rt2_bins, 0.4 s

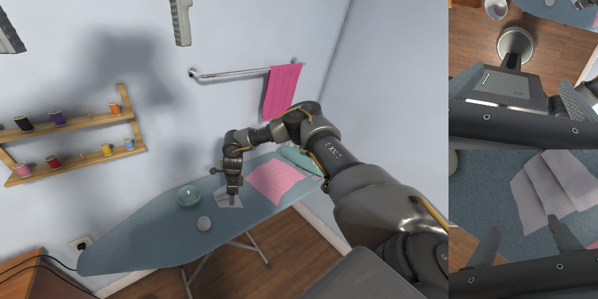R 550 -315 954, 0 0 -100, 86 -51 0, 70. L 314 -41 1570, 0 0 -100, 0 -100 0, 110. Camera 127 -43 1571, 71 -39 -58, -48 -88 0

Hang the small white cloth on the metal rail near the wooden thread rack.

0 129 129 96 128 129 128 184 128 128 128 128 128 128 0
